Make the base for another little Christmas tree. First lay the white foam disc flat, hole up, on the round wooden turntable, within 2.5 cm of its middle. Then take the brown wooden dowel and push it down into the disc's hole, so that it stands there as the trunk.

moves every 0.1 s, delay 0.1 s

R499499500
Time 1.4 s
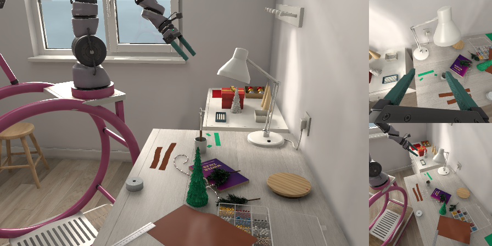C521 R507562616564573478462506408080e408441603

R503503496500501500500
R509509489500504500500
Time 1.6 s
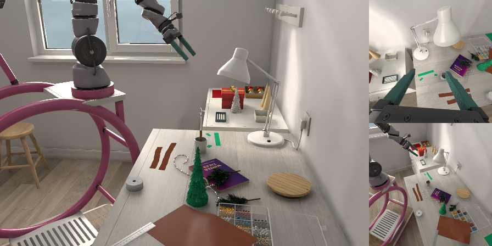C521 R507562616564573478462506408080e408441603

R515517480499507500500
R518523472499510500500
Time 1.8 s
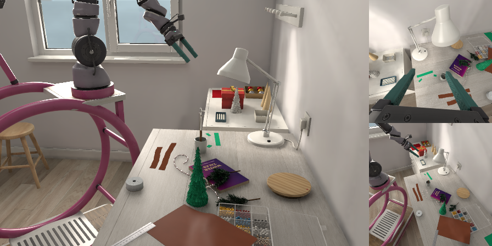C521 R509565613563573475458506409080e412442604

R515529464499513500500
R510534459499515500500
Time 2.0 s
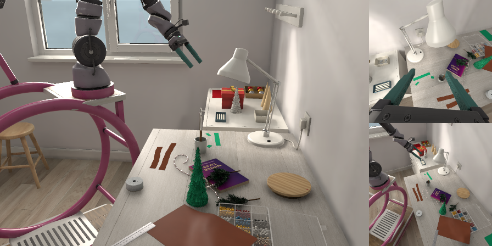C521 R513570606561573470451505413080e420443607

R503536455498517499500
R497536454498518499500
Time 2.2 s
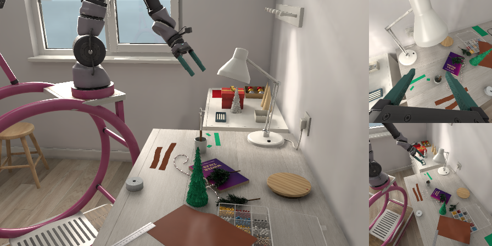C521 R515576600558573465444504417080e430445609

R490535454498518500500
R486535455498519500500
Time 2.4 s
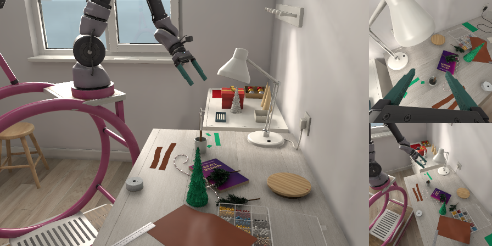C521 R514585588552572455432503427080e440449611

R482534455498520500500
R479533456498520500500
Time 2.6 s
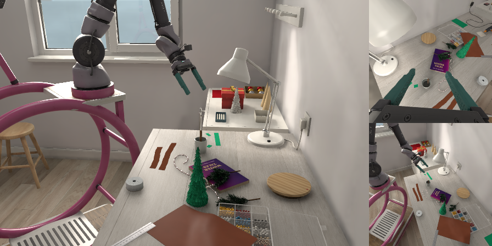C521 R511593578545572447422502437080e449453612

R475532457498519500500
R473532458498519500500
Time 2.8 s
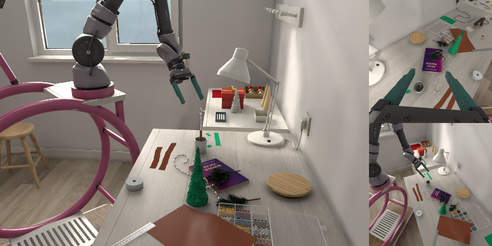C521 R507600569537571440414502449080e459459612

R470531458499518500500
R469530459499518500500
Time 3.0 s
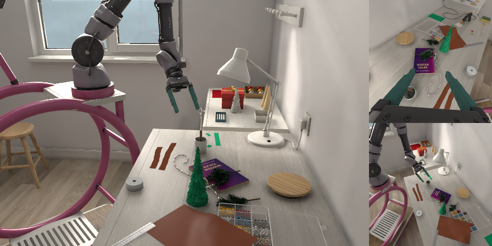C521 R501607561529570435408501461080e467465610

R466529460498517500500
R465529462498516500500
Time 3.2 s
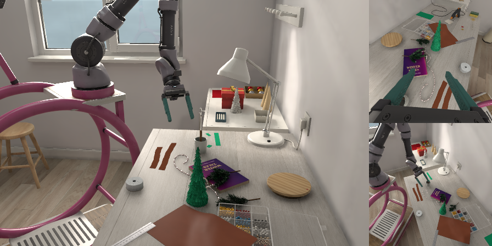C521 R494613552520570431404501473080e475471607

R463528462498516500500
R462527463499515500500e527533468
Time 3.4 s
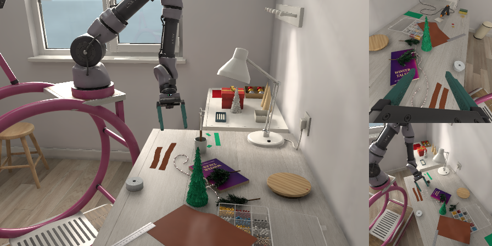C521 R487620544512569428401501484080e482478602

R462526464499514500500e523533465
R460525465499514500500e521534463
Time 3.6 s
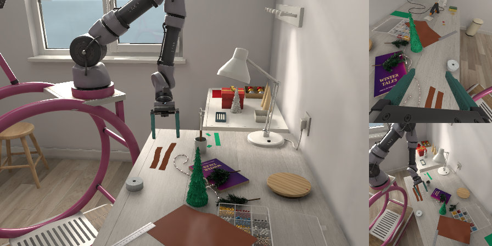C521 R479626537505568427400500494080e487485596

R462524467498512501500e517533465
R465521470499511500500
